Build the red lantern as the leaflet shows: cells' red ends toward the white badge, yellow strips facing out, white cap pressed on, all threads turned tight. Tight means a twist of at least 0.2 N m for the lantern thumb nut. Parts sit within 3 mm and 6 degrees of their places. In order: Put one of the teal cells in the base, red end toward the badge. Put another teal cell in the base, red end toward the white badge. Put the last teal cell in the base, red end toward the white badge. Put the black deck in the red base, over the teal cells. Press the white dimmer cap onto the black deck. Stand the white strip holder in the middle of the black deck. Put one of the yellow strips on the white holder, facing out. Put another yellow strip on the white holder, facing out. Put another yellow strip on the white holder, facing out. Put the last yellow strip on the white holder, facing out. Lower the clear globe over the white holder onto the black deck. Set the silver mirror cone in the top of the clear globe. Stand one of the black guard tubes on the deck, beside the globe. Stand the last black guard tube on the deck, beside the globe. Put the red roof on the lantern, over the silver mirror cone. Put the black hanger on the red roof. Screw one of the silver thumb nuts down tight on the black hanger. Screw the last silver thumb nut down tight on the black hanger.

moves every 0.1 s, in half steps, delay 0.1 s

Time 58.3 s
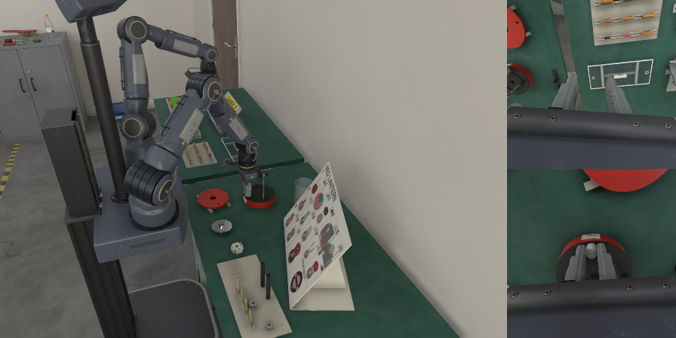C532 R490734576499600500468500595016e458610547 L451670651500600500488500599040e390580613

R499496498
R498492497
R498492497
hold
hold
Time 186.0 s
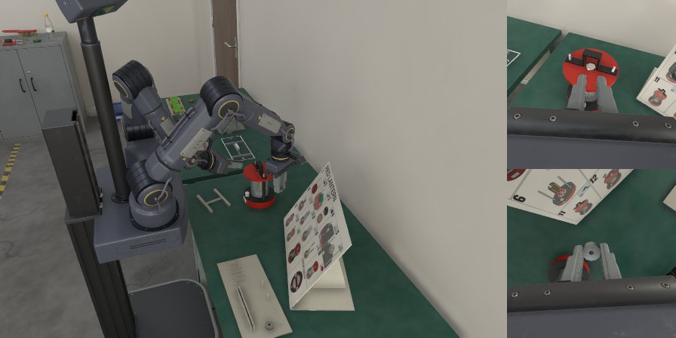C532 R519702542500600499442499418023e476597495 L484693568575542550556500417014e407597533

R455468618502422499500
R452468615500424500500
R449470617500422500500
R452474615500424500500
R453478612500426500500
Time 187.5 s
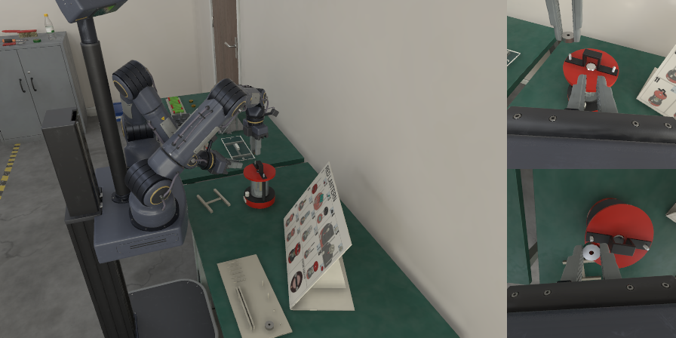C532 R499696593500600500554499416023e478608523 L484693568575542550556500417014e407597533

R496532498
R497522500
R499516498
R500510500
R497508500
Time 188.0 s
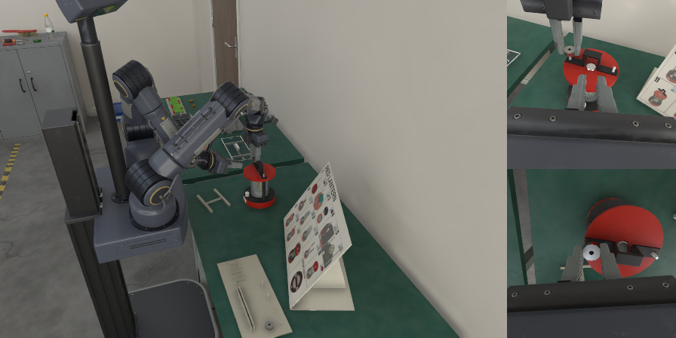C532 R499703593500600500554499416023e479611525 L484693568575542550556500417014e407597533

R497504500
hold
hold
hold
R498506501 L512514509
R498512501500508500500 L523528517
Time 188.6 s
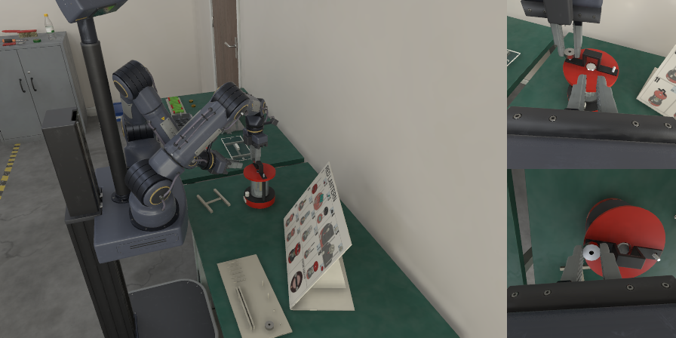C532 R498704593500600500554499416023e480612525 L484693568575542550556500417014e409598532

R499512498500550500500 L533536523
R497504500502594499500 L535536523
R497504500500616500500 L531538521499502498500
R497504500500620500500 L525538519
R497504500499622498500e468486527 L513528510
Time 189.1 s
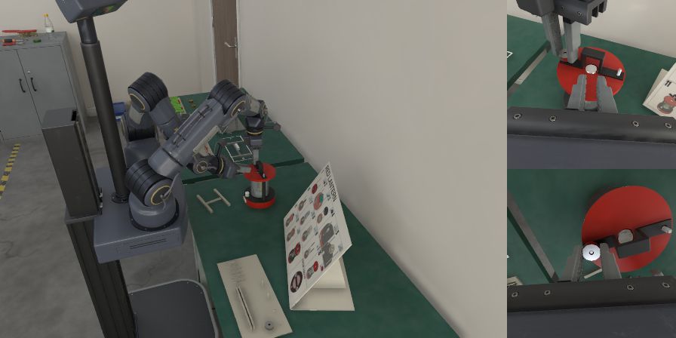C532 R499706593500600500500500400023e477610527 L492702574576542550555500417014e420606529

R497504500500622500500 L505518504
R497504500500622500500 L500512500
R498504501498622501500 L500512500
R498504501498624501500e479498521
R498502501500620500500e489500511 L497512500498500504500
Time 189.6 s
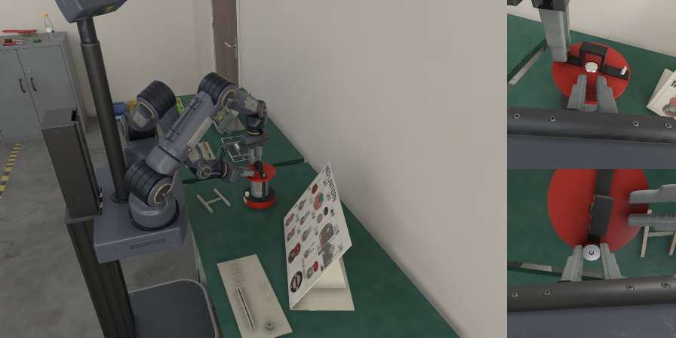C532 R499706593500600500410500456023e469606533 L495706575576541550555499417014e425611527

R500502500500622500500e497502502
R500502500498620501500e503502500
R500502500498620501500e501502502
R500502500500622500500e500500500
R499502498500624500500e502500499
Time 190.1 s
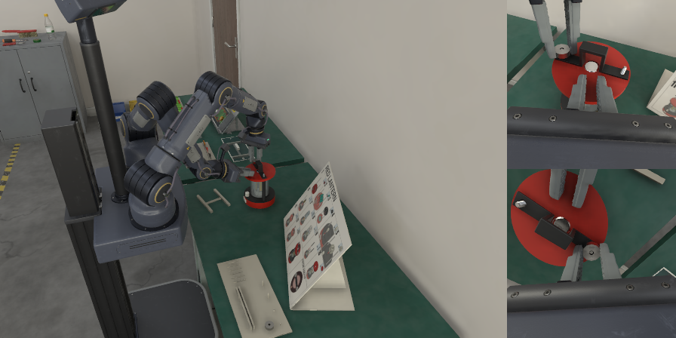C532 R499706593499600500427500569023e467606534 L495706575576540550555499417014e425611527

R499502498500622500500e502500499
R499502498500620500500e498500501
R500502500500622500500e498500501
R499502498500622500500e500500500
R499502498500620500500e502500499
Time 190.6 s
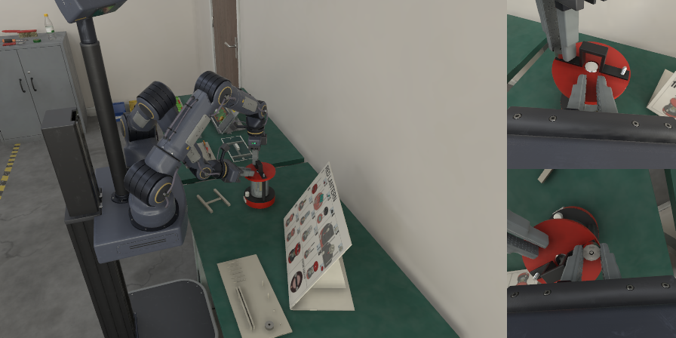C532 R499706593499600500520500598023e467606534 L495706576576540550555499417014e425611527

R499502498500622500500e502500499
R499502498500614500500e503502498
R499502498500572500500
R499502498500528500500
hold
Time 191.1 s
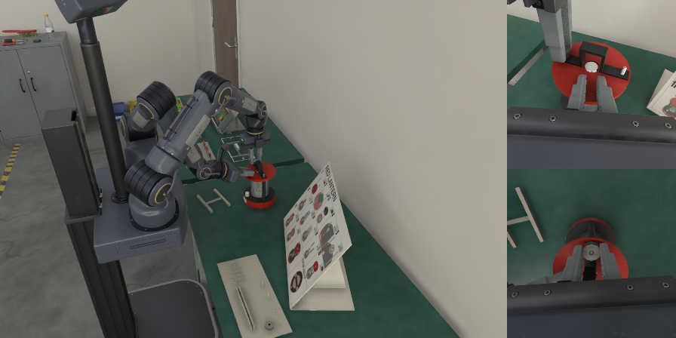C532 R499706593500600501592500540023e467606534 L495706575576540550555499417014e425611527

hold
R497502500500500500510
R498500501500492500507
R498500501500450500500 L497510500
R497500500500408500500
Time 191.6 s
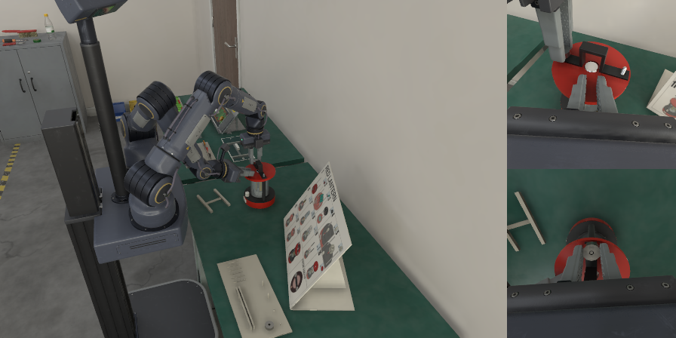C532 R499706593500600501592500539028e467606534 L495706575576540550555499417014e425611527

R499498498500388500500e535512476
R499498498500382500500
R500500500500380500500
R498500501500384500500
R498498501500384500500 L496508501
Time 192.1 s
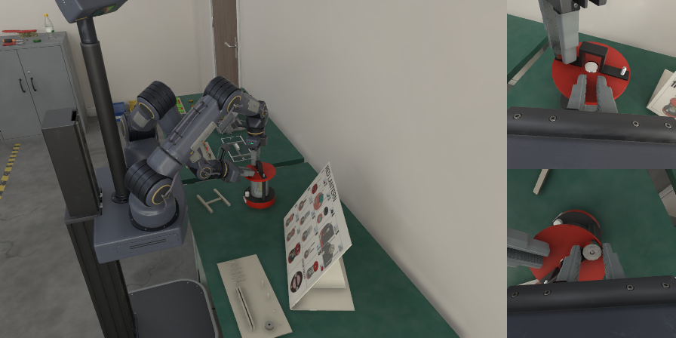C532 R499706593499600500518500598030e475609529 L495706575576541550555499417014e425611527

R497498500500382500500
R497498500500382500500e528522481
R497500500500382500500
R498500501500380500500
R498500501500384500500
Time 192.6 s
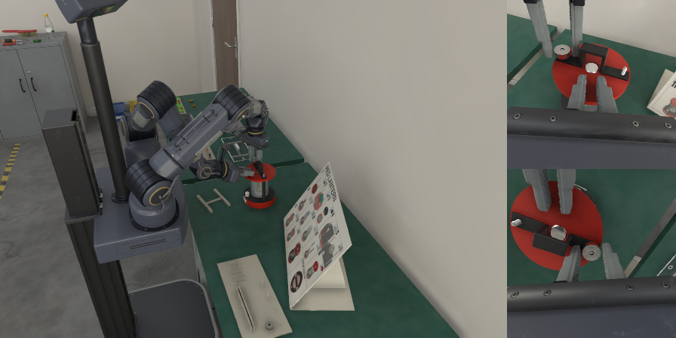C532 R499706593499600500421499561030e482614524 L495706576576541550555499417014e425611528

R500498500500382500500
R499498498500382500500
R497500500500382500500e521524489
R497500500500380500500
R498500501500382500500
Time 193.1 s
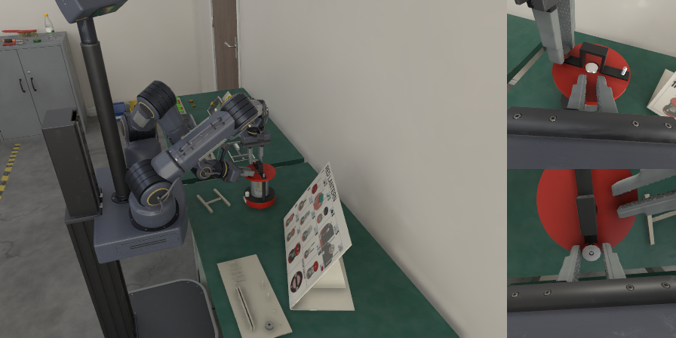C532 R499706593500600499409499459030e487619521 L495706576576541550555499417014e425611528

R498500501502390499492
R498500501502430499500
R497498500500476500500
hold
R497498500500500500492
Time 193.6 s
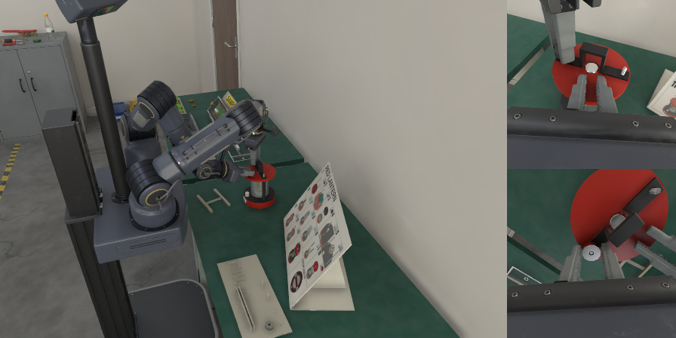C532 R499706593500600500461500408023e490623519 L495706576576541550555499417014e425611527

hold
R497498500500508500500
R497500500500548500500e498498504
R497500500500592500500
R497500500500612500500
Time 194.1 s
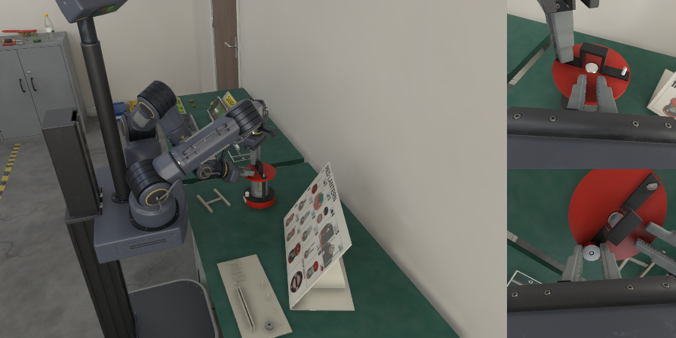C532 R499706593500600500448500415023e489622520 L495706576576541550555499417014e425611527

R498500501500618500500
R498500501500616500500e484484512
R499500498500620500500
R500500500500616500500
R500500500498618501500
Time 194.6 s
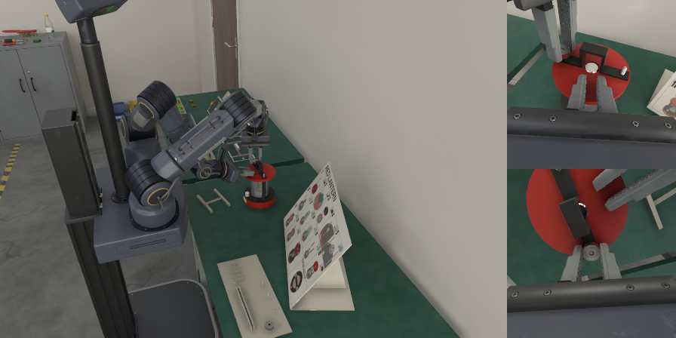C532 R499706593500600500400500505023e485617522 L495706576576541550555499417014e425611527

R500500500500618500500
R500500500500620500500e481484512
R500500500500620500500
R500500500500616500500
R499500498500616500500
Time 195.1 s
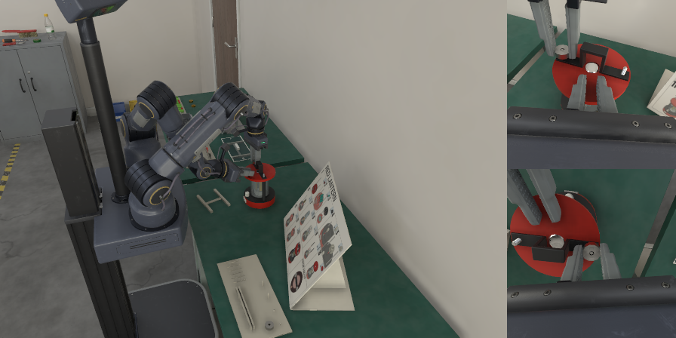C532 R499706593499600500458499591023e479612526 L495706576576541550555499417014e425611528

R499500498500620500500
R499500498499620498500
R499500498499618498500e475488520
R499500498500614500500
R499500498500610500500
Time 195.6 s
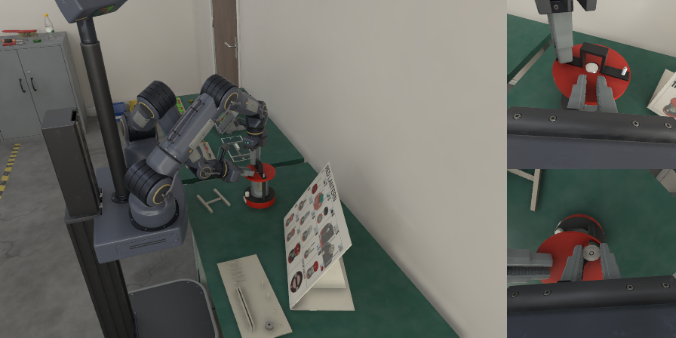C532 R499706593500600501561499579023e471607531 L495706576576541550555499417014e425611528

R499500498500572500500
hold
hold
R499500498498500501500
hold
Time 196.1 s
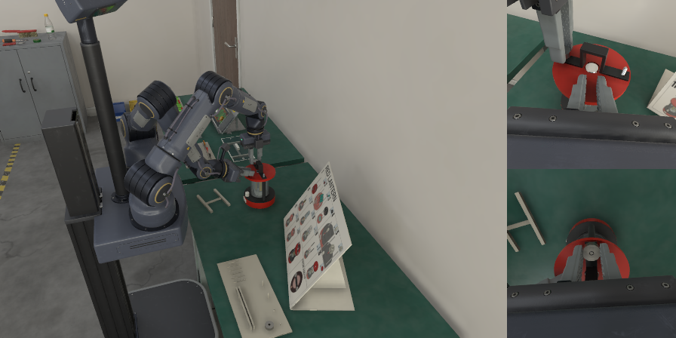C532 R499706593500600501593500538023e468606534 L495706576576541550555499417014e425611527

hold
R499500498500500500510
R499500498500500500507
hold
hold
R498498501500492500500
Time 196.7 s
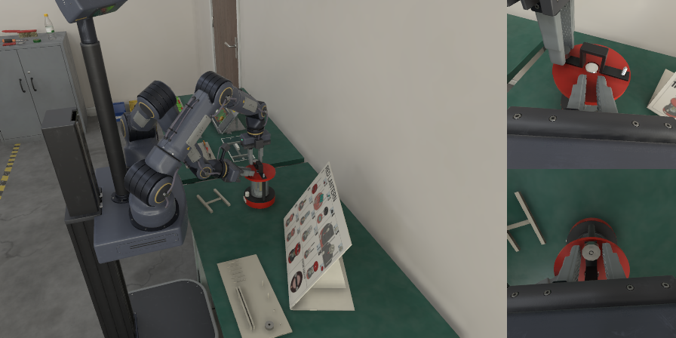C532 R499706593500600501593500537030e468606534 L495706576576541550555499417014e425611527

R497498502499452498500
R497498502500408500500
R497498500500386500500
R499498498500384500500
R497500500500380500500e533518477
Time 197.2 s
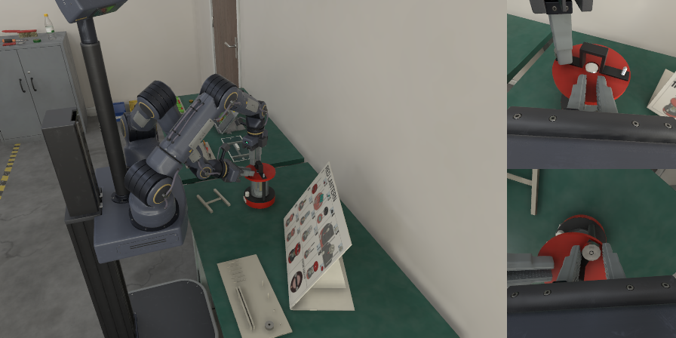C532 R499706593500600500550500587030e471607531 L495706576576541550555499417014e425611527

R498500501500380500500
R500500500500382500500
R498498501500382500500
R498498501500382500500
R497498500500380500500e528522484
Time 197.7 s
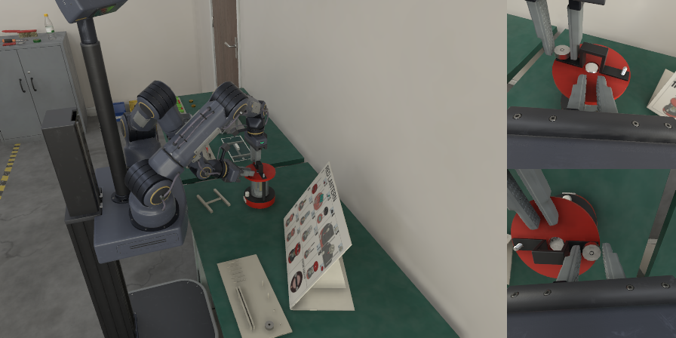C532 R499706593499600500446500584030e479612526 L495706576576541550555499417014e425611528

R497500500500380500500
R499500498500382500500
R498500501500382500500
R498500501500380500500
R498500501500380500500e520526487
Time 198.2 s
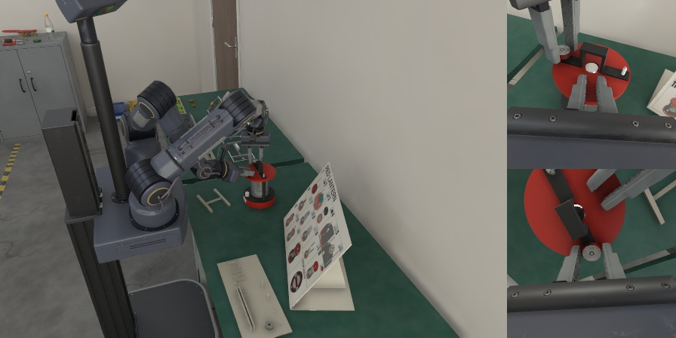C532 R499706593500600499400500490030e485617522 L495706576576541550555499417014e425611527

R499498498500382500500
R497498500500382500500
R498498501500390500492
R498500501500428500500
hold
